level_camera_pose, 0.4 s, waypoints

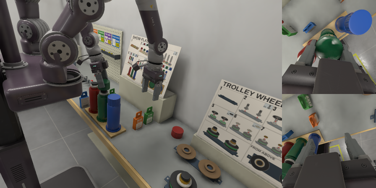R 77 328 647, -1 100 0, 55 1 -84, 78. L -165 348 764, 27 96 -2, -9 0 -100, 63. Base. Camera 598, 5 46 89, 99 -10 0
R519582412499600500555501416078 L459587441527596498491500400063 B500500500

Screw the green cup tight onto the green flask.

L458590441527596498491500400052
